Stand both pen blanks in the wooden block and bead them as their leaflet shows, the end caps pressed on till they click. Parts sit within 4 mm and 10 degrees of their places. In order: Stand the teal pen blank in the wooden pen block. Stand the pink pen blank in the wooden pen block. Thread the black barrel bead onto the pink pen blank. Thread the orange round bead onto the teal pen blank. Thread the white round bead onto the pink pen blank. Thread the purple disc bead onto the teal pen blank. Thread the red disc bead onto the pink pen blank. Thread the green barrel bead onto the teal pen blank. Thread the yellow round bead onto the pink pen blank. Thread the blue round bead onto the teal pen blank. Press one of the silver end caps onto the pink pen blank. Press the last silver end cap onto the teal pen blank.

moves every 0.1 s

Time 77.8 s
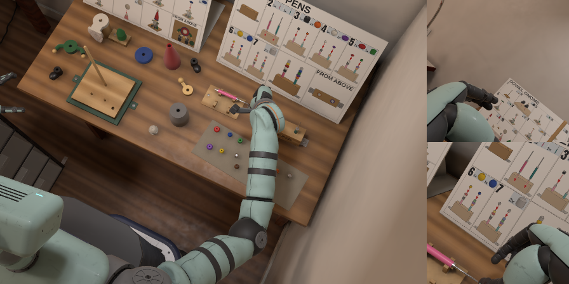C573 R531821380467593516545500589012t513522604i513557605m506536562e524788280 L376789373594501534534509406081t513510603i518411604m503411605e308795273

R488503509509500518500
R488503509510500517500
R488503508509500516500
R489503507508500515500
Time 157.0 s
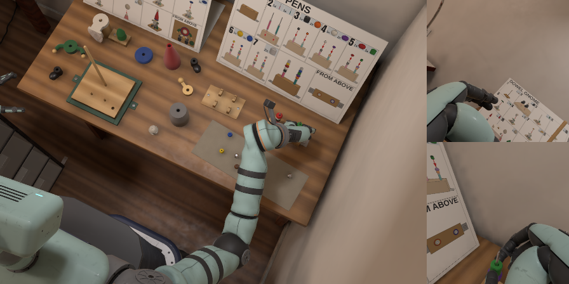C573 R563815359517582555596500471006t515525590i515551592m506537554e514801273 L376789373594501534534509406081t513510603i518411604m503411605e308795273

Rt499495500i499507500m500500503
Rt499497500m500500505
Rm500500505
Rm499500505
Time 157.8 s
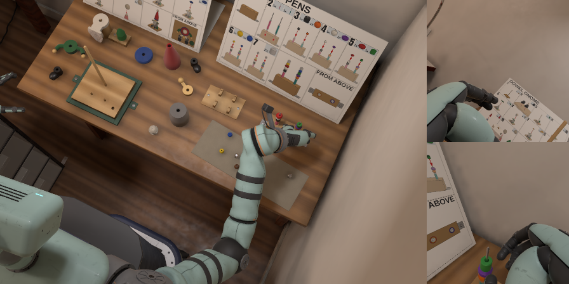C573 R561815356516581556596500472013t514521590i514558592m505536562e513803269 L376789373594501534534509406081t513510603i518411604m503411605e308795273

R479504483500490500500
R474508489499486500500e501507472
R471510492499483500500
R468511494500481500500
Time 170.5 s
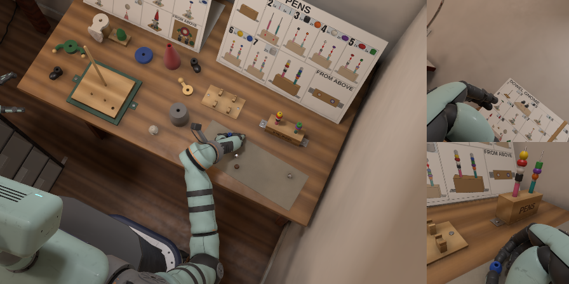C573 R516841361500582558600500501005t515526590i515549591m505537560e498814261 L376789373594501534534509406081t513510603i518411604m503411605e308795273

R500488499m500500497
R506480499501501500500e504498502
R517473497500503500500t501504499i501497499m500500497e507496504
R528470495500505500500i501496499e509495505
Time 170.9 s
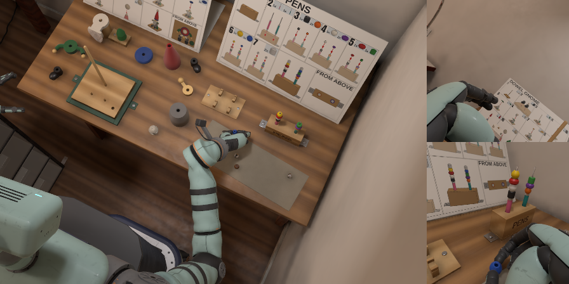C573 R521832360501582558600500498004t515526590i515549591m505537556e499814262 L376789373594501534534509406081t513510603i518411604m503411605e308795273

R536470494500507500500m500500498e511493506
R541471493500508500500e512492508
R542471492500509500500e513491509
R542471493500509500500e514489510
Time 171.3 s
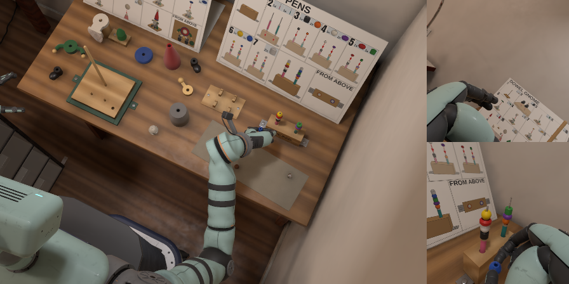C573 R539820358508582557599500486004t515526590i516548592m505537555e505810265 L376789373594501534534509406081t513510603i518411604m503411605e308795273

R542471493500508499500e515487511
R541471493500508499500e515487511
R539473493500508500500e515486511
R532477494500507500500
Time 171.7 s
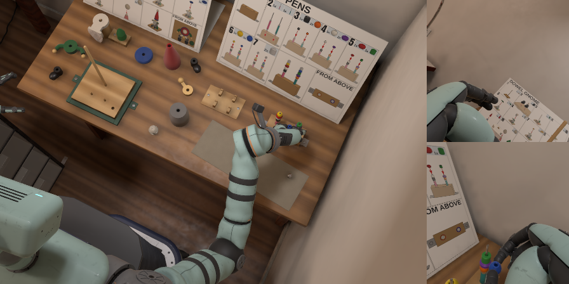C573 R557808355514582556597500475004t515526590i516548592m505537555e511804270 L376789373594501534534509406081t513510603i518411604m503411605e308795273

R521484496500505499500
R512491497
hold
R500498499
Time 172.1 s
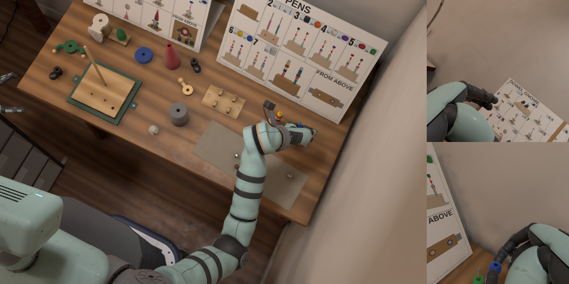C573 R562805355517582555596500472004t515526590i516548592m505537555e514802272 L376789373594501534534509406081t513510603i518411604m503411605e308795273

hold
hold
R501499504
R503500509
R503500510
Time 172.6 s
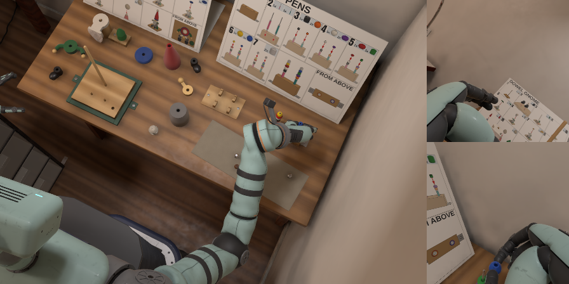C573 R563806357517582555596500472004t515526590i516548592m505537555e514801274 L376789373594501534534509406081t513510603i518411604m503411605e308795273

R502500508
R501501504
R500501501
R500502499
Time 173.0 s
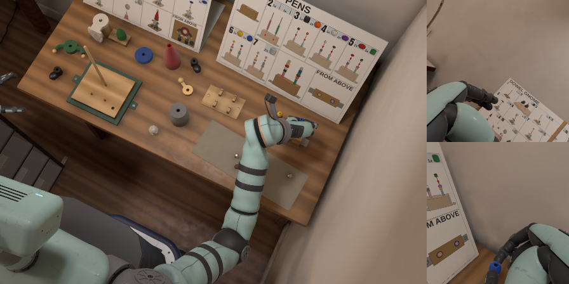C573 R563807360517582555596499472004t515526590i516548592m505537555e514800275 L376789373594501534534509406081t513510603i518411604m503411605e308795273

R500504498
R500505499
R500506499
R499506499
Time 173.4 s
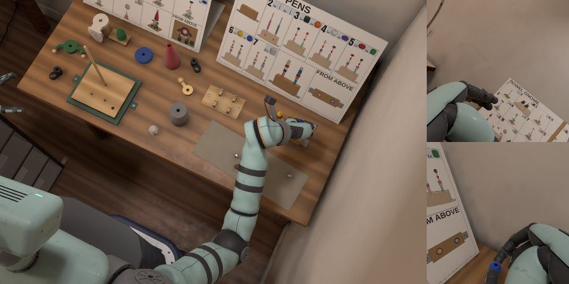C573 R563809360517582555596499472004t515526590i516548592m505537555e514800275 L376789373594501534534509406081t513510603i518411604m503411605e308795273

R500505498
R500504498
R500503499
hold
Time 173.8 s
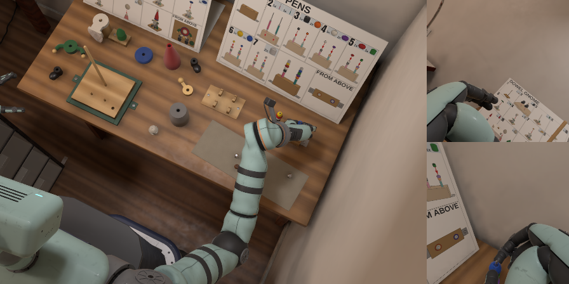C573 R563812359517582555596500472004t515526590i516548592m505537555e514801274 L376789373594501534534509406081t513510603i518411604m503411605e308795273

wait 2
Rt500502499i500498499
Rt499500500i500499500
Rt500499500i500501500
Rt500498500i500502500
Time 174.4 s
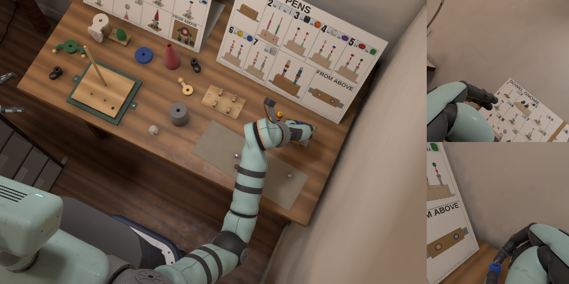C573 R563812359517582555596499472005t515525591i516549592m505537555e514801274 L376789373594501534534509406081t513510603i518411604m503411605e308795273

Rt500497500i500503500
Rt500497500i500503500
Rt499495500i499507500m500500503
Rt500498500m500500505
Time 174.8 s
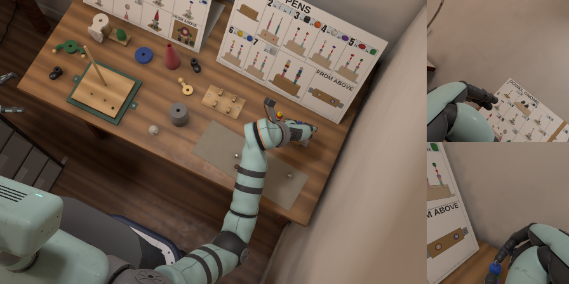C573 R563812359517582555596499472011t515522591i515553592m505537555e514801274 L376789373594501534534509406081t513510603i518411604m503411605e308795273

Rm500500505
Rt500501500m500500504
R498498496m500500503
R496497490e501504492
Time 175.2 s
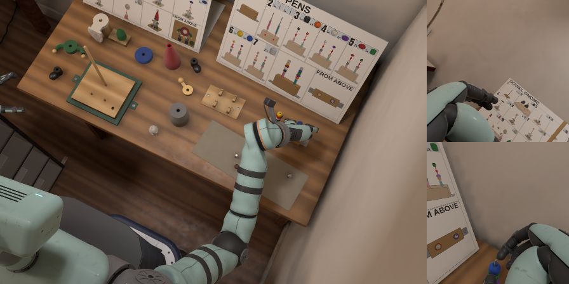C573 R563812359517582555596499472013t514521591i515557592m505537561e513801273 L376789373594501534534509406081t513510603i518411604m503411605e308795273

R493498484500499500500e500507485
R488501479500496500500e497511478
R481506480500492500500e496512473
R475511485500487500500
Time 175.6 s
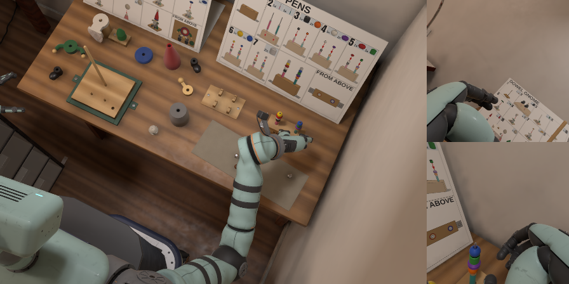C573 R558813351513582556598499478013t514521591i515557592m505537562e513806264 L376789373594501534534509406081t513510603i518411604m503411605e308794273

R472514488500484500500
R471515489499483501500
R470515489499482501500
R470516489499482501500
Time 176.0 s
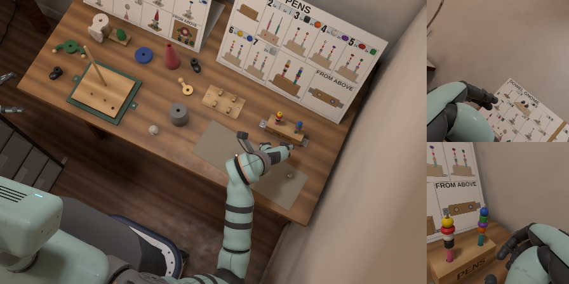C573 R545820346499582557600499503013t514521591i515557592m505537562e512809250 L376789373594501534534509406081t513510603i518411604m503411605e308795273

R470516488500482501500e505498468
R470516488500482500500e506496469
R470515489500482500500e505495473
R472514490500483501500
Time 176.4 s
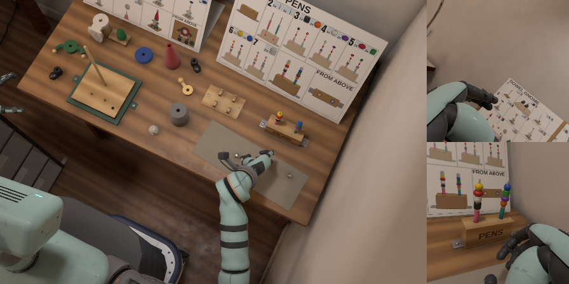C573 R531827341485583554596499529013t514521591i515557592m505537562e514808238 L376789373594501534534509406081t513510603i518411604m503411605e308795273

R477511492499486501500
R484507494499491501500
R491504496500495501500
hold
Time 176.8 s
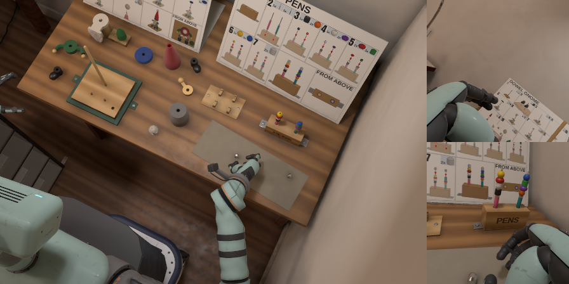C573 R523831339476583551591500542013t514521591i515557592m505537562e515807232 L376789373594501534534509406081t513510603i518411604m503411605e308795273

R499499499500499500500
hold
hold
R499502504t500501500i500499500
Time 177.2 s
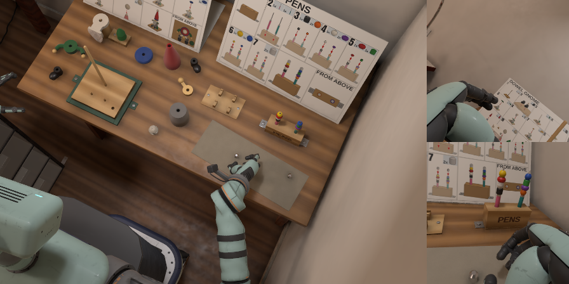C573 R523831338476583550590500543013t514521591i515557592m505537562e515806232 L376789373594501534534509406081t513510603i518411604m503411605e308795273

R497507508
R495514511
R494517512t500501500
R495514510
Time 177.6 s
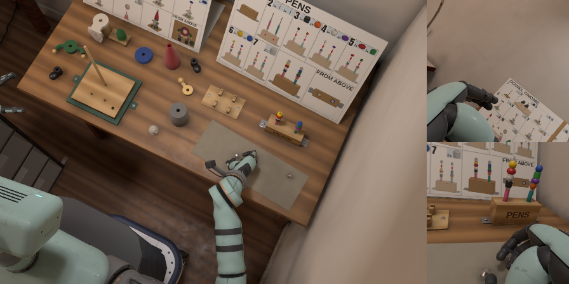C573 R521837343476583550590500543012t514522591i515557592m505537562e512809237 L376789373594501534534509406081t513510603i518411604m503411605e308795273

R497510505
R499505501
hold
hold
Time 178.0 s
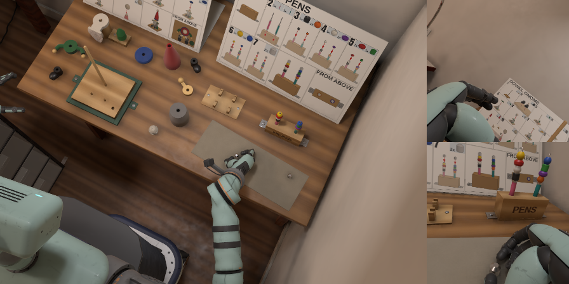C573 R521841345476583550590500543012t514522591i515557592m505537562e511810238 L376789373594501534534509406081t513510603i518411604m503411605e308795273

hold
Rt500505500i500495500
hold
Ri500495500
Ri501495500
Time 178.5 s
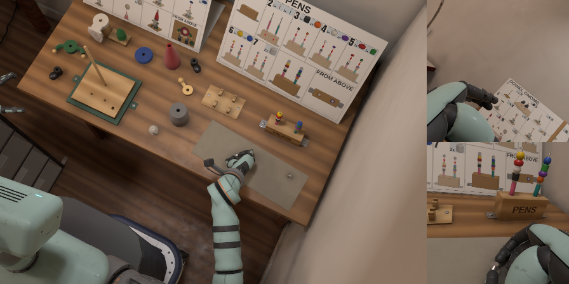C573 R521841345476583550590500543005t515527591i515552592m505537562e511810238 L376789373594501534534509406081t513510603i518411604m503411605e308795273

Rt500501500i501495500
Rt500501500i501494500
Rt500498499i500499499
Rt500501498i500498498m500500499
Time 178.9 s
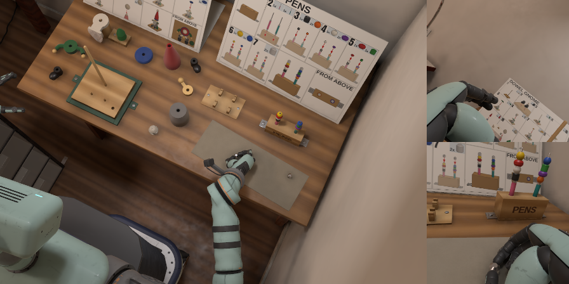C573 R521841345476583550590500543004t514526591i515548592m505537562e511810238 L376789373594501534534509406081t513510603i518411604m503411605e308795273

R500494500t500503498m500500497
R500487500t501504498i501497498
R505478502500503500500t501504499i501496499m500500497e505497506
R514469507500509500500m500500497e504498515
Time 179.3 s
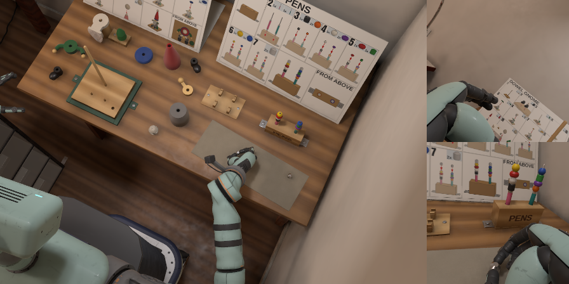C573 R523834346478583551592500540003t515527590i516548592m505537559e512809239 L376789373594501534534509406081t513510603i518411604m503411605e308795273

R522465513500513500500
R528465516500517500500m500500497
R531465517500519500500
R531464518500519499500
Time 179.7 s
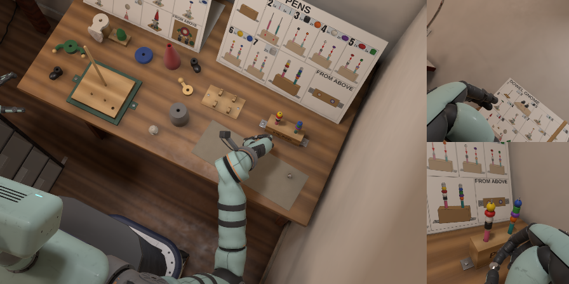C573 R535819353491583555599501515003t515527590i516547592m505537556e511809253 L376789373594501534534509406081t513510603i518411604m503411605e308795273

R530465518500519499500e500491543
R530467517500518499500
R525472513500515500500
R516480509500511500500
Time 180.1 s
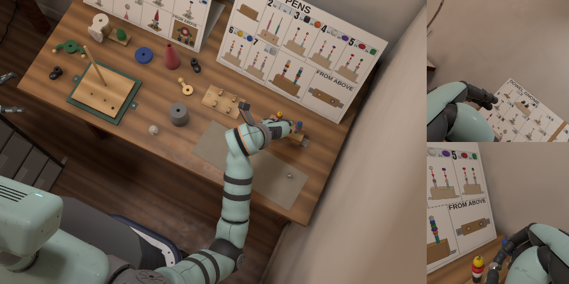C573 R547806360504583556600501492003t515527590i516547592m505537555e511804270 L376789373594501534534509406081t513510603i518411604m503411605e308795273

R509488505500506499500m500501499
R504494501
hold
hold
hold
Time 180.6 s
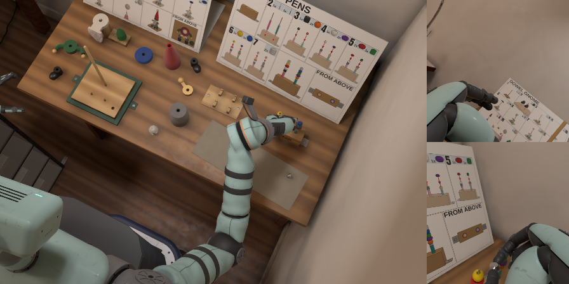C573 R549805361506583556599500488003t515527590i516547592m505538554e511803274 L376789373594501534534509406081t513510603i518411604m503411605e308795273

R500500505
R501500510
R502500510500501500500
R501501507
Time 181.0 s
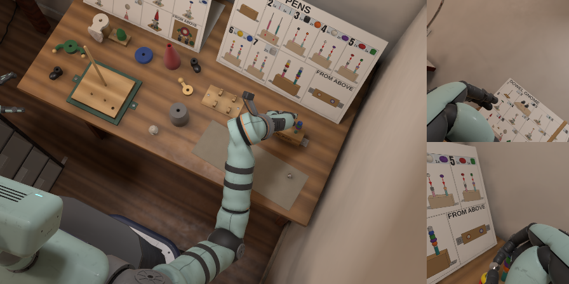C573 R550805365507583555599500488003t515527590i516547592m505538554e511801277 L376789373594501534534509406081t513510603i518411604m503411605e308795273

R500501503
R500501500
R500503499
R500505499
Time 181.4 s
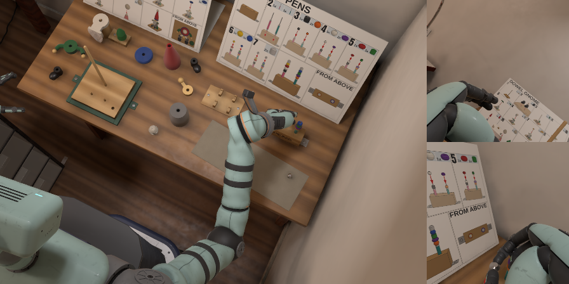C573 R550807366507583555599500487003t515527590i516547592m505538554e511801277 L376789373594501534534509406081t513510603i518411604m503411605e308795273

R501503498
R502500497
hold
hold
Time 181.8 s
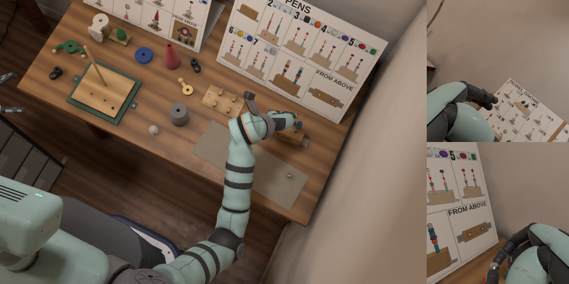C573 R550808365507583555599500488003t515527590i516547592m505538554e511801276 L376789373594501534534509406081t513510603i518411604m503411605e308795273

hold
R499498500500500499500t501509497i501492495m500499501
R498499501499500498500t502515493i503486491
R499500500t503519489i504483487m500500499
R500501499
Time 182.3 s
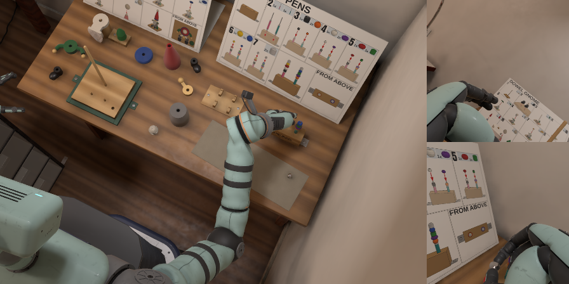C573 R550808366508583555599498488002t516527590i515547592m505537555e511801277 L376789373594501534534509406081t513510603i518411604m503411605e308795273

R500502498t501520489i504481487
R500503498499500499500m500500499
R501504499498500499500
R501504500498500498500
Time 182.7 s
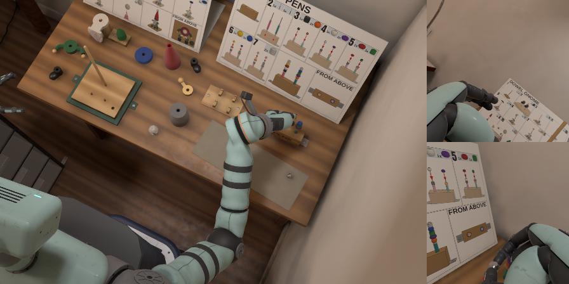C573 R550809365510584554599497488002t517528591i516547592m505538553e511801277 L376789373594501534534509406081t513510603i518411604m503411605e308795273

R500504500498500498500
hold
R501501500501500501500e503499498
R501499500502500503500
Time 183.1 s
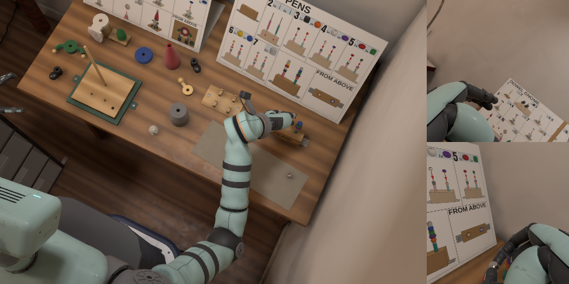C573 R550808365511584553599495488002t517528591i516547592m505538553e511801276 L376789373594501534534509406081t513510603i518411604m503411605e308795273

R501499499502500503500
hold
hold
hold
